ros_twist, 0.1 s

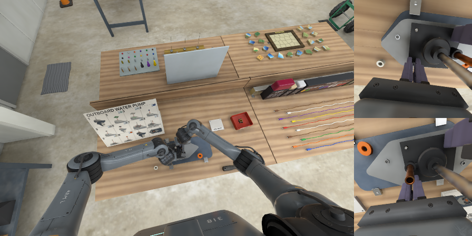R 360 -72 80, -3 4 -100, 1 100 4, 9. L 285 22 79, 3 -4 -100, -10 -99 4, 9. Base. Head -12 69. Camera 215 -11 966, 36 -7 -93, -20 -98 0

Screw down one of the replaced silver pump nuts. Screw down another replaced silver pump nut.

right_twist: {linear: {x: 0.001, y: 0.004, z: 0.000}, angular: {x: 0.00, y: 0.01, z: -0.41}}
right_gripper: {position: 0.024}
left_twist: {linear: {x: 0.000, y: 0.000, z: 0.000}, angular: {x: 0.04, y: -0.03, z: -0.40}}
left_gripper: {position: 0.024}
cmd_vel: {linear: {x: 0.000, y: 0.000}, angular: {z: 0.00}}
head: {pan: 0.00, tilt: 0.00}
